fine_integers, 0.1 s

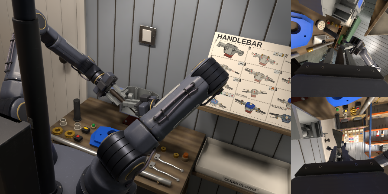R 464 -20 215, 10 97 -22, -99 11 2, 14. L 468 16 219, -14 -88 -45, 30 -47 83, 36. Base. Camera -473 -458 850, 81 31 -50, 40 -91 9
46368,-1957,21501,-12732,14447,10382,1422,46776,1559,21902,20412,2227,-3318,3590,0,0,0

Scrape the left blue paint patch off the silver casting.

46367,-1952,21518,-12725,14433,10373,42,46779,1566,21900,20367,2687,-3664,0,-3,-1,0
